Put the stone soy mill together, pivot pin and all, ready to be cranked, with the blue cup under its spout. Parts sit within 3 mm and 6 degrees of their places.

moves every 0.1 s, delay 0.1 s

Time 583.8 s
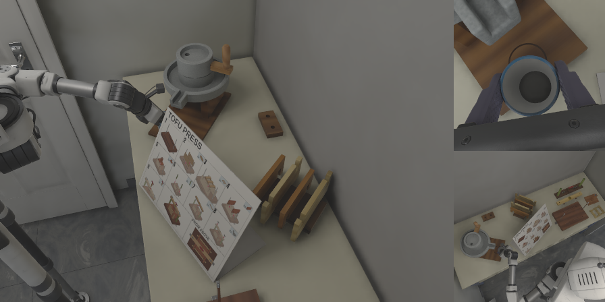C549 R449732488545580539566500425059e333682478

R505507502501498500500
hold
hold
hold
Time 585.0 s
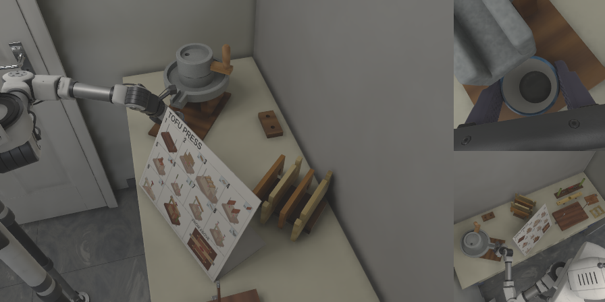C549 R455740497544580542569500427059e340687480

hold
R500500500
R500500500500500500523
hold
hold
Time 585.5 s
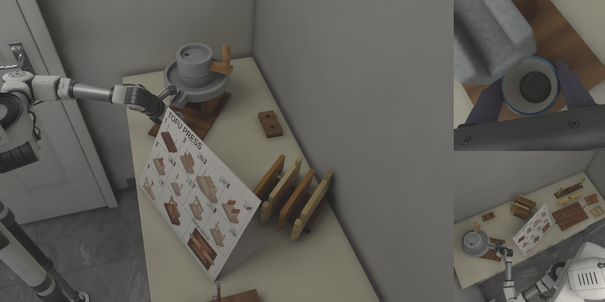C549 R455740497544580542569500427060e340687480

hold
hold
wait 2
R496498496
R491495492
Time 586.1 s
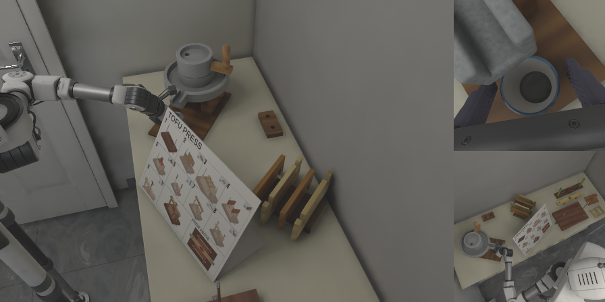C549 R455740497544580542569500427082e340687480

R484489485
R479482480
R479468482
R482457488e483473497
